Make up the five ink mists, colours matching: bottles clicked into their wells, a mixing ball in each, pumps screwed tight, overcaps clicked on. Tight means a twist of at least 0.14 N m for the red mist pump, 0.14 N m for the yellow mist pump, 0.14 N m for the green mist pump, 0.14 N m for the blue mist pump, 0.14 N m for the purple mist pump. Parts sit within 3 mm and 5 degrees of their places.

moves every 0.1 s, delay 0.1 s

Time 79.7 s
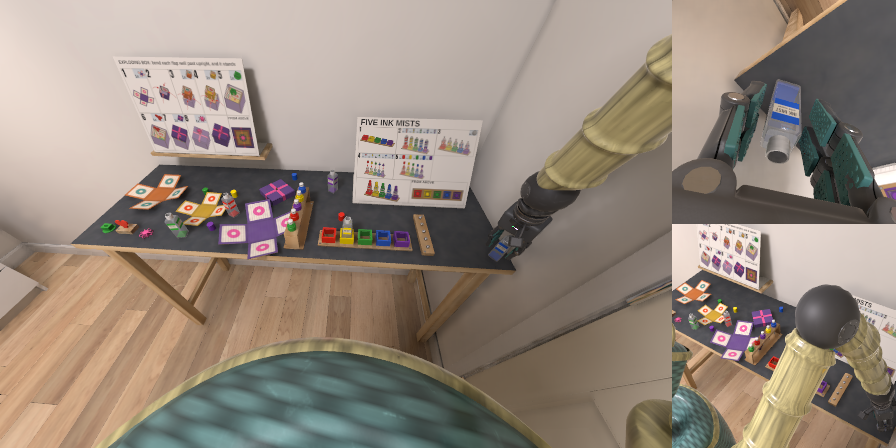C546 R621625352521597515443500582046e576463295

R500500500500500500460
R500500500500500500460
R500500500500500500460
R500500500501500500490
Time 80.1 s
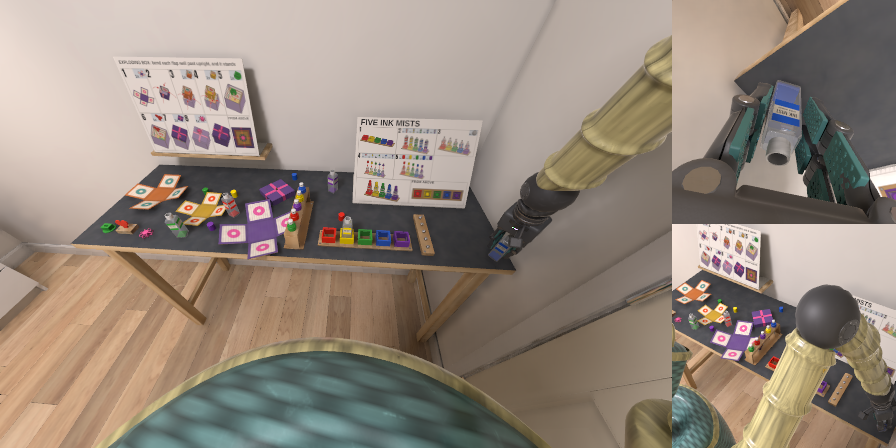C546 R621625352521597515443500582029e576464295

R500500500500500500490
R500499500500500500490
hold
hold
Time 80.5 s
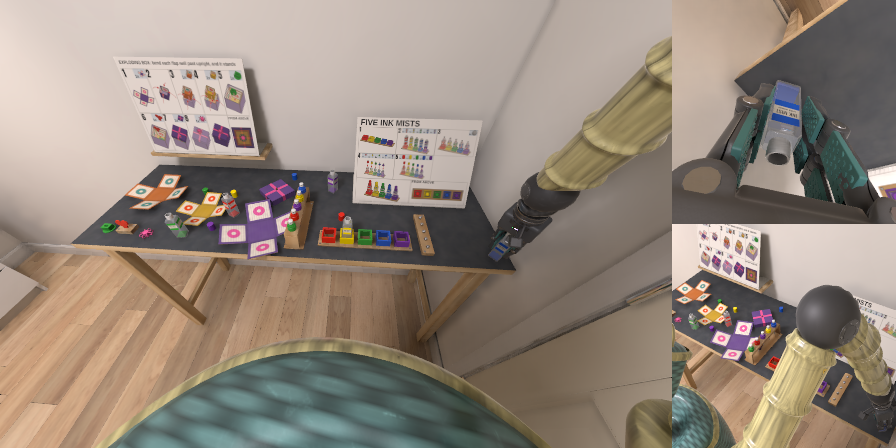C546 R621625352521597515443500582029e576463295

hold
R499500500
hold
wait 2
R500493500
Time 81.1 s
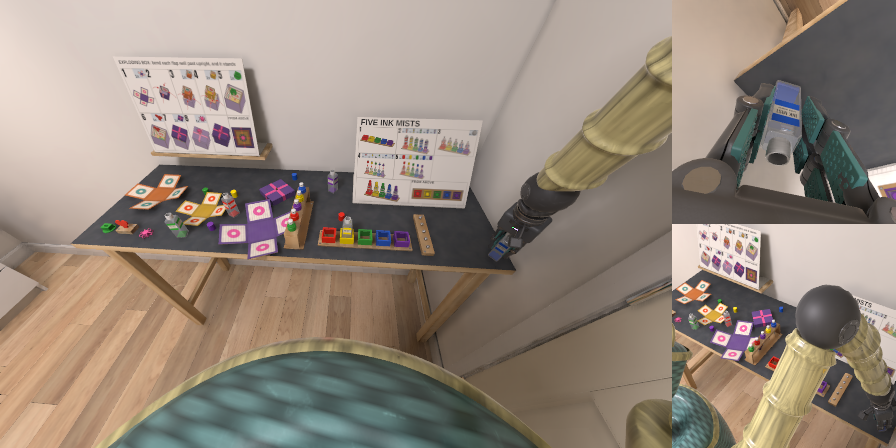C546 R621625352521597515443500582029e576463295

R500486500
R500476499
R498471500500499500500
R488475502500496500500
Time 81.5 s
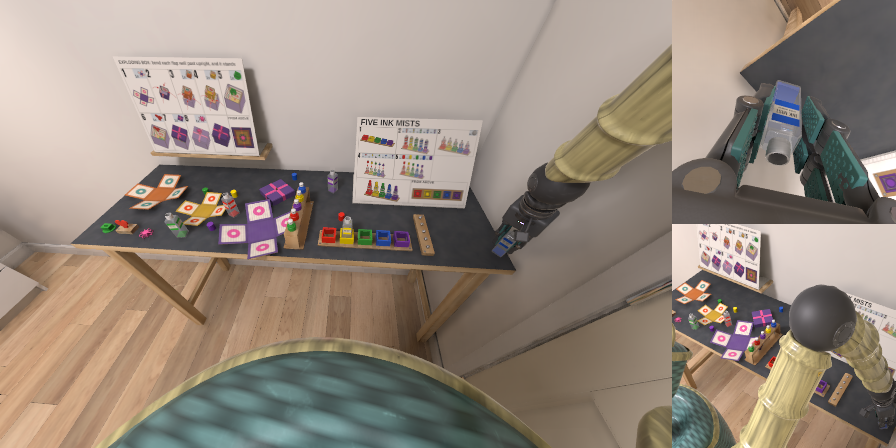C546 R621617352521597515443500582029e575460290

R476484504500492500500e493490483
R463491506500487499500e490493487
R453495508500483500500e489494490
R447497508500483500500e486496493
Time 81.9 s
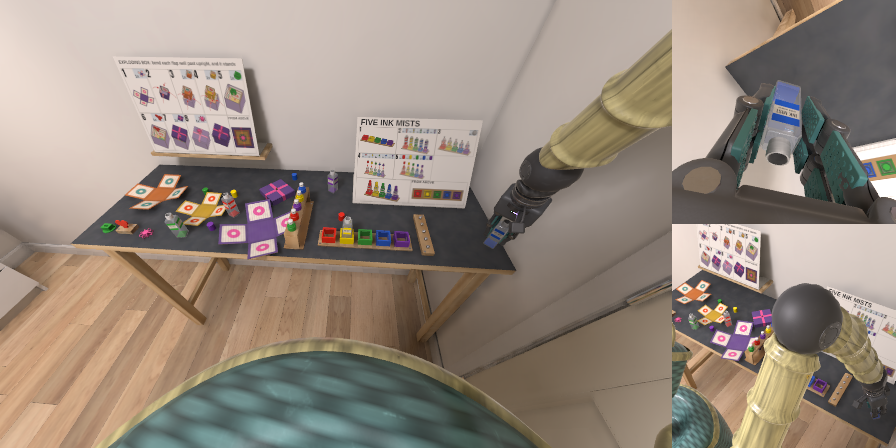C546 R609611354520596518431500572029e571456282

R444499509500484501500e486497496
R444501509500485501500e485498499
R444502509500485501500
R444502508500485501500
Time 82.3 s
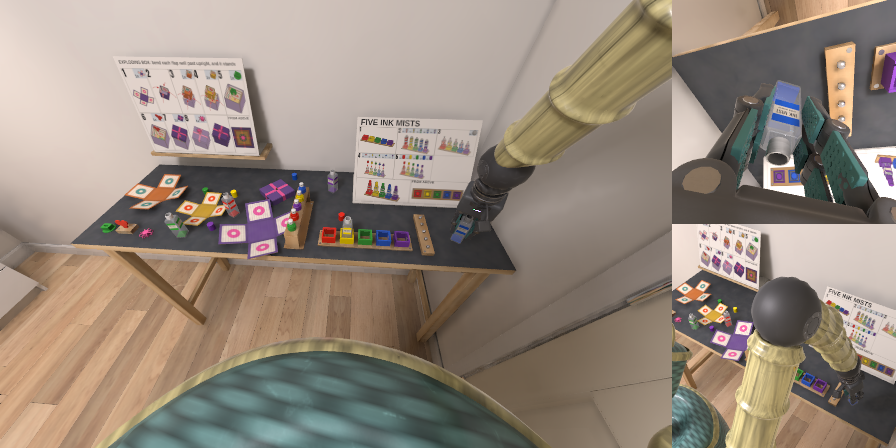C546 R585611358515596522416501555029e563454281

R444502509500485501500
R444502509500485501500
R444503509500485501500
R447503509500484501500
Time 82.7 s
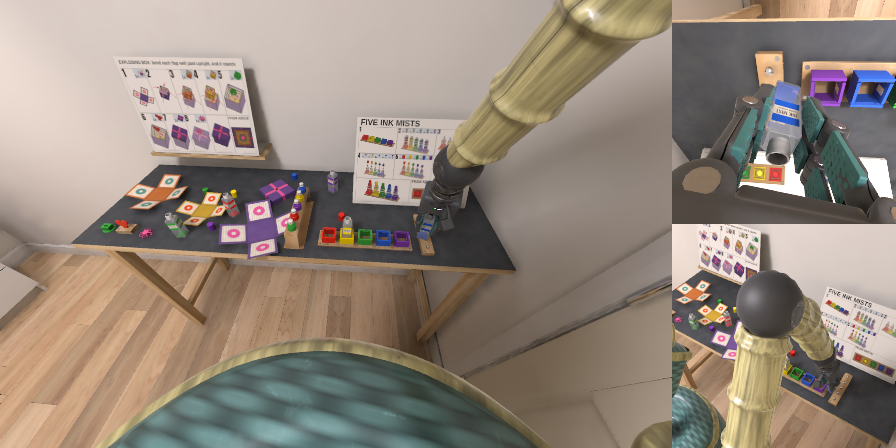C546 R562612361510596524406501535029e554455282

R451503508500484501500
R460503506500486501500
R469503505500489501500
R479502504500492501500
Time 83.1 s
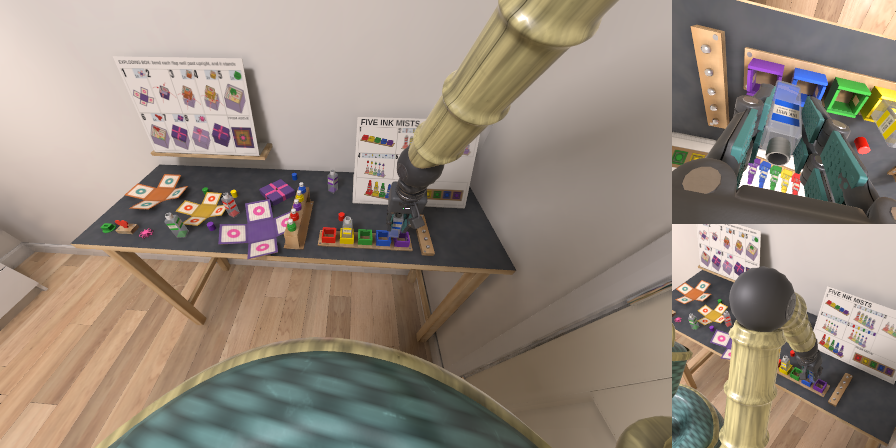C546 R543613364505597526401501514029e549456284

R487501502500495501500
R494500501
hold
hold
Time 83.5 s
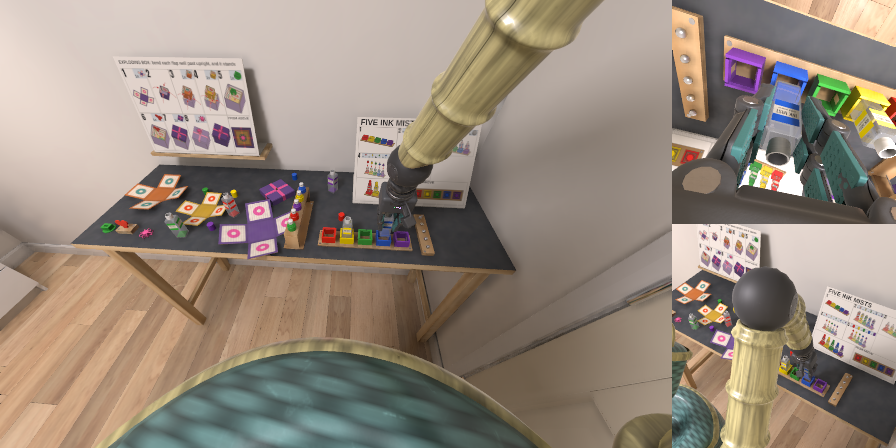C546 R538614365502597526400500508029e549457286

R500504500501500500500
R500510500
R500515500
R500518500
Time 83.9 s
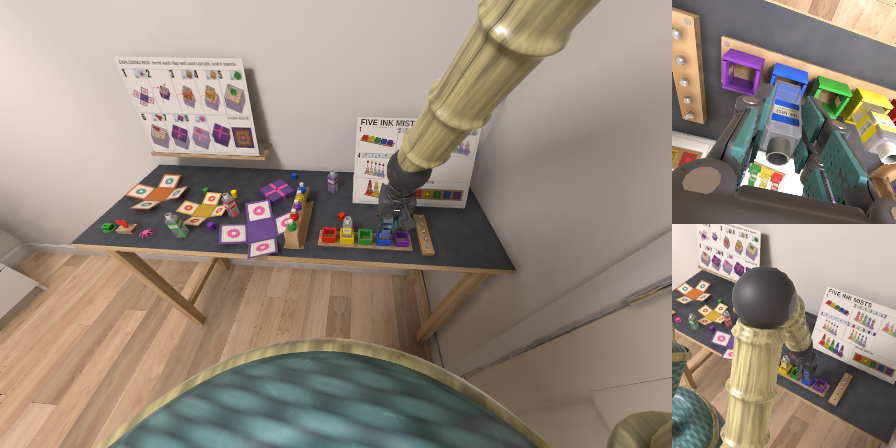C546 R538617365502596527400500508029e548458287

R500517500
R499513500501500500500
R499510500
R500508501
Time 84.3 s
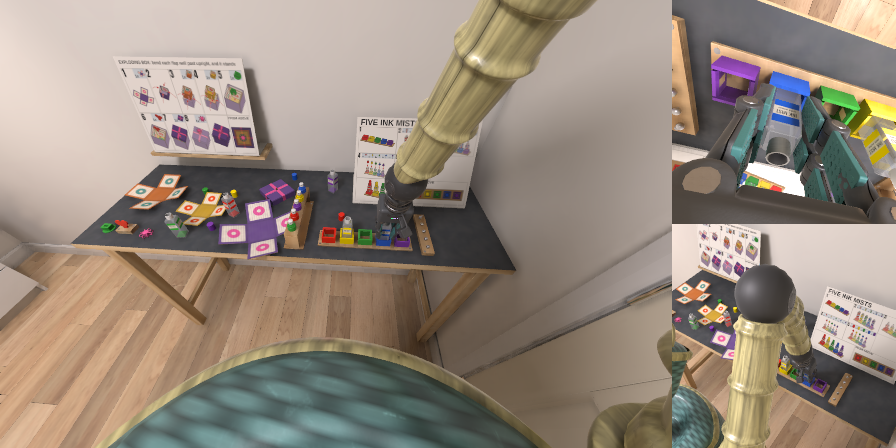C546 R538623365502596527400500508029e544461293

R500508501
R500510502
R500511502
hold
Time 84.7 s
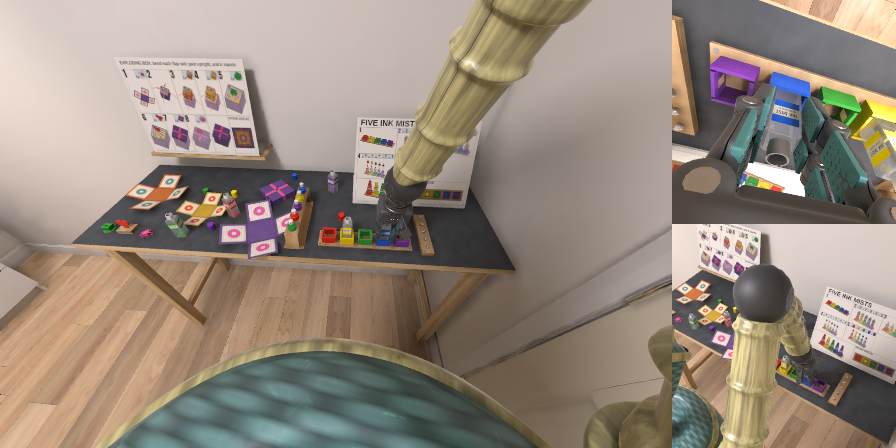C546 R538624366502596528400500508029e543462294

hold
R500504500
R500499500
R500498500
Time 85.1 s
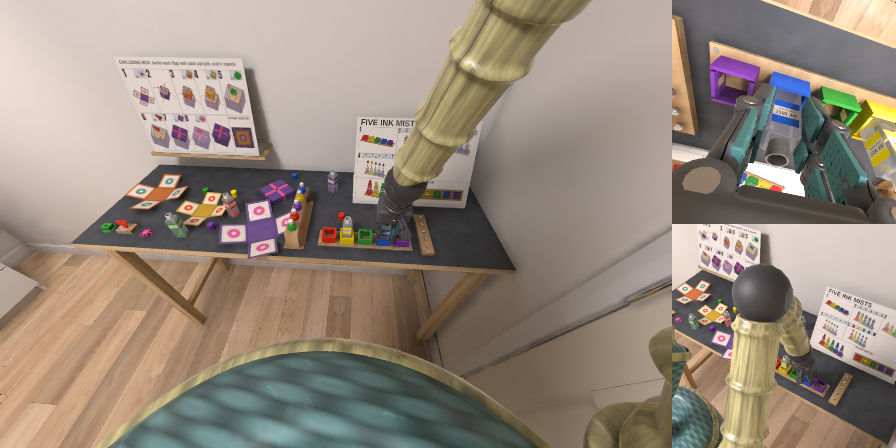C546 R538623365502596528400500508029e543461293

hold
hold
R500498500499500500511
hold
hold
